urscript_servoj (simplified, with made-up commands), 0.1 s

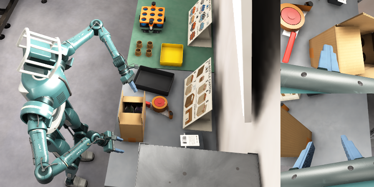R joints 74 70 -83 125 50 -55 53, 492 -241 1065, 65 19 -74, 24 -97 -5, 62. L joints 96 57 -105 113 72 -36 60, 526 142 1088, 53 -48 -70, -25 -87 42, 0. Torso joints 497. Base. Camera 727 -1040 2703, -8 58 -81, 99 12 -2
right: servoj([1.2958, 1.2300, -1.4558, 2.1854, 0.8755, -0.9538, 0.9267])
right: rq_move(112)
left: servoj([1.6826, 0.9884, -1.8358, 1.9788, 1.2606, -0.6253, 1.0410])
left: rq_move(255)
set_torso([0.497])
set_base([0.000, 0.000, 0.0000])

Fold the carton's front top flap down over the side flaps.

right: servoj([1.4523, 1.1179, -1.4425, 2.0828, 1.1495, -1.1522, 0.8525])
right: rq_move(30)
left: servoj([1.6157, 0.9478, -1.6474, 1.7876, 1.7285, -0.7613, 0.7334])
set_torso([0.498])
set_base([0.000, 0.000, -0.0001])
